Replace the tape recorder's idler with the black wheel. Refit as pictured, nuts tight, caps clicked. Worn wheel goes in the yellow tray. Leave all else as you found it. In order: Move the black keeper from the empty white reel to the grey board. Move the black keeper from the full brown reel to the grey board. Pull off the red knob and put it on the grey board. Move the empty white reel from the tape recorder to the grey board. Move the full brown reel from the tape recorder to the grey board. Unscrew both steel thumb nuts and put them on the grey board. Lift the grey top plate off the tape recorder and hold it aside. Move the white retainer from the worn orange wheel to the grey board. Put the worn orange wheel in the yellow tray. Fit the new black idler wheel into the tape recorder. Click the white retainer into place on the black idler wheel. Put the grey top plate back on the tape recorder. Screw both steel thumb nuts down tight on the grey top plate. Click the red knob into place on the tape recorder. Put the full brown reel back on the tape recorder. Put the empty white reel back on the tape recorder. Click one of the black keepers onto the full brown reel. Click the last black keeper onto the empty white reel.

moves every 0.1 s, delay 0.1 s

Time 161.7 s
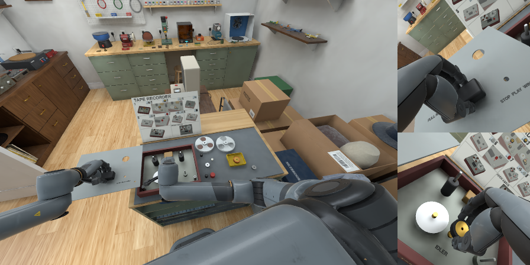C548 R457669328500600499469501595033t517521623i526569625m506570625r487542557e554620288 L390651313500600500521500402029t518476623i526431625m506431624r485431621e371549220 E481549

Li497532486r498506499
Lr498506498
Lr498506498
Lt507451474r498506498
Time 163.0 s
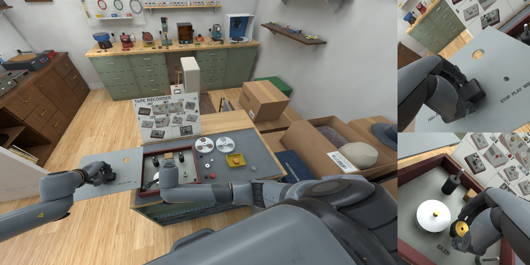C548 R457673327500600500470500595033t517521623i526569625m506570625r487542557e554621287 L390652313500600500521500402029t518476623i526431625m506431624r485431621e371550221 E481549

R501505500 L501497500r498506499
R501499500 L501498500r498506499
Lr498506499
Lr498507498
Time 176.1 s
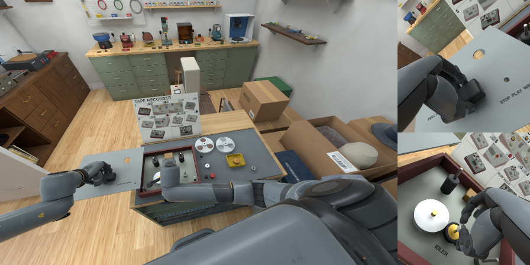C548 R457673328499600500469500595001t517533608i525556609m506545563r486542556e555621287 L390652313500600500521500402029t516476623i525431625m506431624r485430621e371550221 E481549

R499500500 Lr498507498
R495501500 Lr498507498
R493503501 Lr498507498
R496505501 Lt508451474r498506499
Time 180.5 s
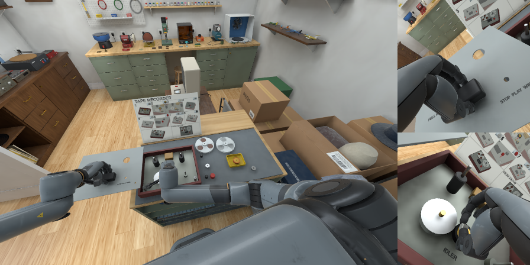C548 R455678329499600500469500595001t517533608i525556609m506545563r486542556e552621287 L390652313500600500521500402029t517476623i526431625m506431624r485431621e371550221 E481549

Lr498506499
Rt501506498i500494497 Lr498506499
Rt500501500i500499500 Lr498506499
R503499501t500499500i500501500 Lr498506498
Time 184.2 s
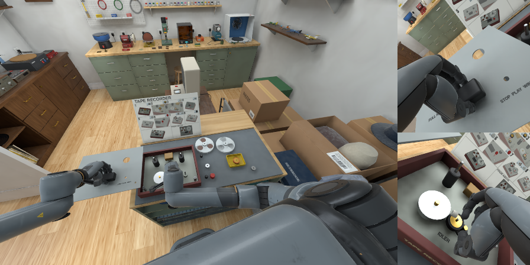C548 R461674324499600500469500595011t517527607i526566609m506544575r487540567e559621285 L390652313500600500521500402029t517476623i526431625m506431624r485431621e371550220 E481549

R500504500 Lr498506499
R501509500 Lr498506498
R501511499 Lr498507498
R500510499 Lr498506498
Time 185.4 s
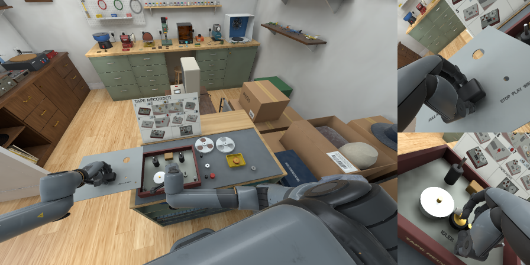C548 R461676324499600500469500595012t517527607i526567610m506544575r487540567e558622284 L390652313500600500521500402029t517476623i526431625m506431624r485431621e371550220 E481549

R501487499i500499499e501498505 Lr498506499
Lr498506498
Lr498507498
Lr498507498
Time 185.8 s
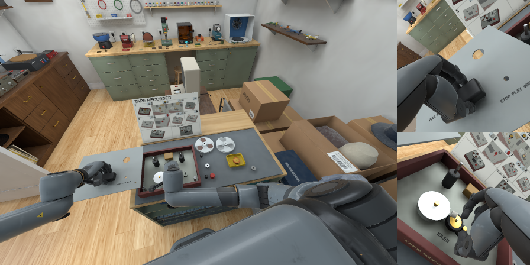C548 R461673324499600500469500595012t517527607i526566609m506544575r487540567e559621285 L390652313500600500521500402029t518476623i526431625m506431624r485431621e371550221 E481549

Rt500498500i500502500 Lr498506499
R500494500 L494498498r498506499
R500488500500500499500 L486498497r498506498
R499489500502499495500i500501500 L477497495r498507498
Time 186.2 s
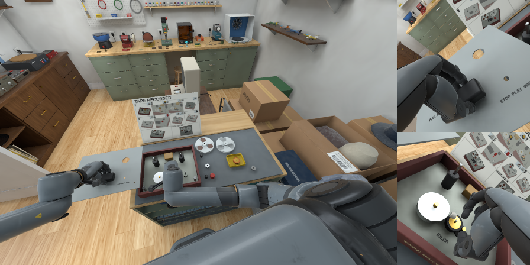C548 R461670324500600500469500595014t517525607i526568609m506544575r487540567e558621285 L387652312500600500521500402029t518476623i526431625m506431624r485431621e371550219 E481549

R497495501503499491500 L470497493r498507498
R496499502504499488500 L467498492r498506499
R495500502505498486500 L468498493r498506499
R495501502505498484500 L474497495r498506498
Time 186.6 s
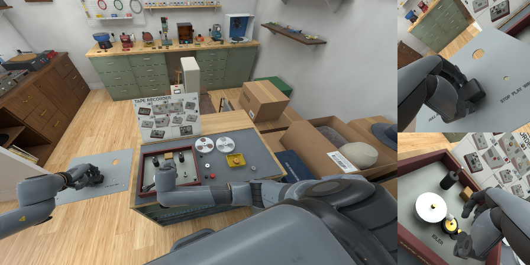C548 R460669325517598506467500594014t517525607i526568609m506544575r487540567e550621288 L373652309500600500521500402029t517476623i526431625m506431624r485431621e372548216 E481549

R496501502505498484500 L482497496r498507498
R496501503505498485500 L491497498r498506498
R496502502506498485500e475493508 Lr498506499
R495502502506497485500 L501497500r498506499
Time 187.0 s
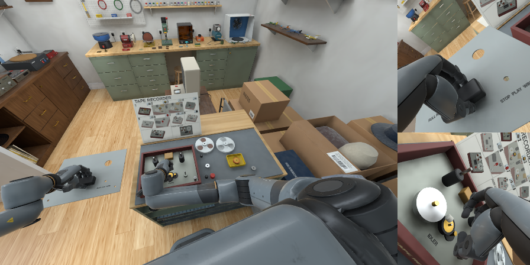C548 R458670327539591515464500593014t517525607i526568609m506544575r487540567e539619291 L368652308500600500521500402029t517476623i526431625m506431624r485431621e372547215 E481549

R495502502506497485500 Lr498506499
R496503502506498485500 Lr498507498
R496503502506498485500 Lr498507498
R496503502506498486500 Lr498507498
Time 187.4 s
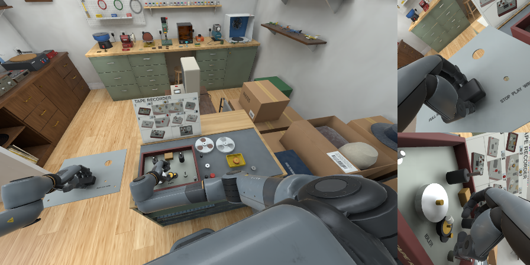C548 R457671328559577525461500592014t517525607i526568609m506544575r487540567e527616291 L368652308500600500521500402029t518476623i526431625m506431624r485431621e372547215 E481549

R496503502506498486500e476491500 Lr498506498
R497502502505498489500e480490502 Lr498506498
R498502501503499492500 Lr498506498
R500501500502499496500 Lr498506499
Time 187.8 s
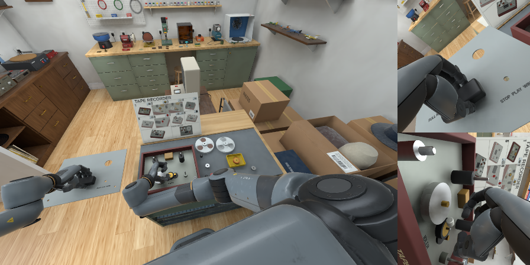C548 R456672329570563532458500591014t517525607i526568609m506544575r487540567e518612291 L368652308500600500521500402029t518476623i526431625m506431624r485431621e372547215 E481549

Lr498506499
R502499500500500500500 Lr498506499
Lr498506498
Lr498506498
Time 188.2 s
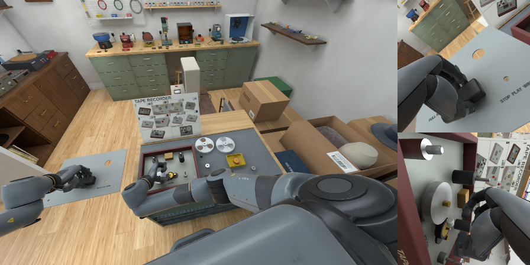C548 R456672329571562533458500591014t517525607i526568609m506544575r487540567e517612291 L368652308500600500521500402029t517476623i526431625m506431624r485431621e372547215 E481549

Lr498506498
Lr498506499
Lt506451475r498506499
L501496500r498506499
Lr498506498
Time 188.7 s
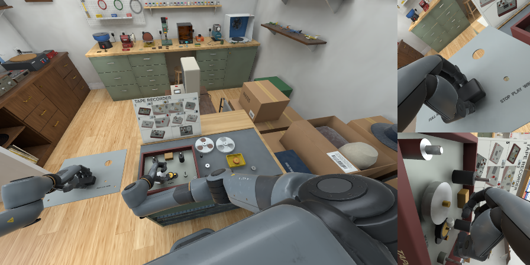C548 R456672329571563533458500591014t517525607i526568609m506544575r487540567e518612291 L368652308500600500521500402029t517476623i525431625m506431624r485431621e372547215 E481549

Lt507451475r498507498
Lr498507498
R500501500e499498503 Lr498506499
R500503499e498497503 Lr498506499
R500504500e497497502 Lr498506498
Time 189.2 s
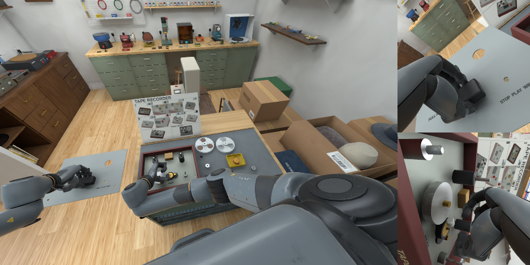C548 R456672329571562533458500591014t517525607i526568609m506544575r487540567e517611291 L368652308500600500521500402029t517476623i526431625m506431624r485431621e372547215 E481549

R500504500e497498501 Lr498507498
R500504499e498498501 Lr498507498
R500504499e498497502 Lr498506499
R500505500e497497502 Lr498506499
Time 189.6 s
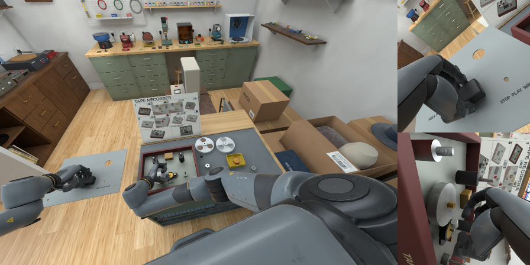C548 R455674329571562533458500591014t517525607i526568609m506544575r487540567e516610292 L368652308500600500521500402029t517476623i525431625m506431624r485431621e372547215 E481549

R500504500e498497502 Lr498506499
R501504499e498497502 Lr498507498
R501504499e498497502 Lr498507498
R501504499e497498502 Lr498507498
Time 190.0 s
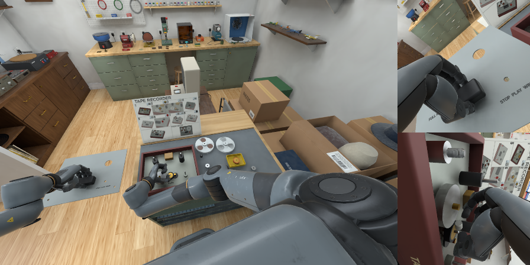C548 R455677329571562533458500591014t517525607i526568609m506544575r487540567e515609293 L368652308500600500521500402029t517476623i525431625m506431624r485431621e372547215 E481549

R500503500e498498501 Lr498506498
Lr498506498
Lr498506499
R501500499 Lr498506499
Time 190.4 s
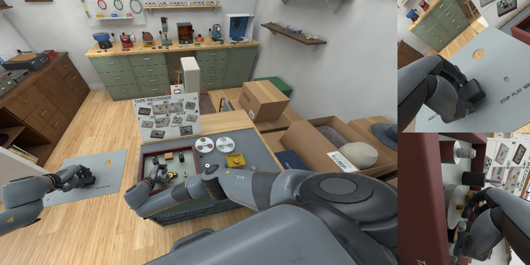C548 R455678329571562533458500591014t517525607i526568609m506544575r487540567e514609293 L368652308500600500521500402029t517476623i526431625m506431624r485431621e372547215 E481549

Lt508451475r498506499
Lr498507498
Rt500502500i500498500 Lr498507498
Rt500505500i500495500 Lr498506498
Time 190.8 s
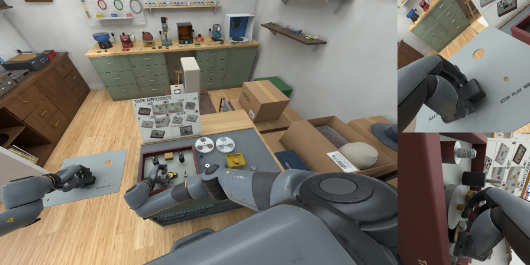C548 R455678329571563533458500591014t517525607i526568609m506544575r487540567e514609293 L368652308500600500521500402029t517476623i526431625m506431624r485431621e372547215 E481549

Re499497504 Lr498506499
Ri500495500 Lt507451475r498506499
Ri500495500e499496505 Lr498506499
Rt500501500i500495500 Lr498506498
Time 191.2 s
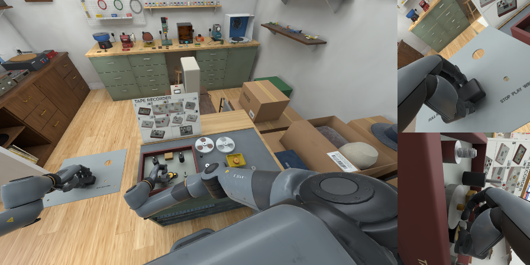C548 R455678329571563533458500591007t517530607i525562609m506544575r487540567e513607294 L368652308500600500521500402029t517476623i526431625m506431624r485431621e372547215 E481549

Rt500501500i500495500e498496504 Lr498506498
Rt500502500i500495500 Lr498506498
Rt500503500i500501500e499496504 Lr498506499
Rt500500499i500499499 Lr498506499
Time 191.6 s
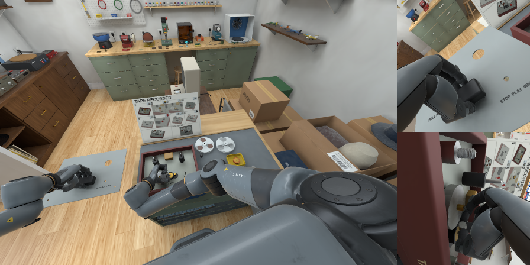C548 R455678329571563533458500591003t517531608i525558609m506544575r487540567e513606296 L368652308500600500521500402029t517476623i526431625m506431624r485431621e372547215 E481549

Rt501502499i500497498m500500498r500500499 Lr498506499
Rt501502498i500494497m500500497r500500497 Lr498506498
Rt500504499 Lr498506498
Rt500504499m500500497r500500497 Lr498506498
